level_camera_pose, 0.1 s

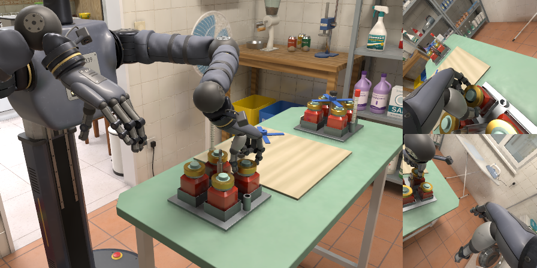R -167 272 625, 0 100 0, 96 0 -28, 96, tips 15 -12 123, 21 106 124, 4 106 125, -13 107 122, -28 104 102. L 113 449 856, 1 100 0, -85 0 -52, 36, tips 15 -11 125, 15 -80 125, 6 -43 74, -10 -40 66, -21 -39 60. Base. Camera 557, 0 39 92, 100 1 0
R458568406500600500596500472096t500500500i500500500m500500500r500500500l500500500 L528612464501600500415500448036t500500500i500500500m500500500r500500500l500500500 B500500500

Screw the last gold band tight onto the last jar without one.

R458567406500600500596500472096 L528612464500600500415500448032t500499500i500502500l500499499
